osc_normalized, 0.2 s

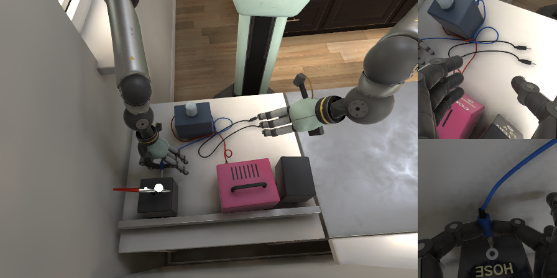R 712 -309 788, 24 9 -97, -17 98 5, 8, tips 0 -15 128, 23 78 145, 0 11 130, -23 82 144. L 587 30 955, -29 -57 -77, -63 72 -29, 60, tips 0 40 145, 23 -38 146, 0 -38 147, -23 -38 147. Base. Camera 940 -75 1470, -46 -12 -88, -15 99 -6

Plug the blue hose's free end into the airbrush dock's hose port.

[0.016, 0.012, 0.016, -0.015, 0.054, -0.083, 1.00, 0.000, 0.000, 0.000, 0.000, 0.000, 0.000, 0.000, 0.000, 0.000, 0.000, 0.000, 0.000, 0.000, 0.000, 0.000, 0.000, 0.000, 0.000, 0.05, 0.000, 0.000, 0.000, 0.000, 0.000, 0.000, 0.000, 0.000, 0.000, 0.000, 0.000, 0.000, 0.000, 0.000, 0.000]
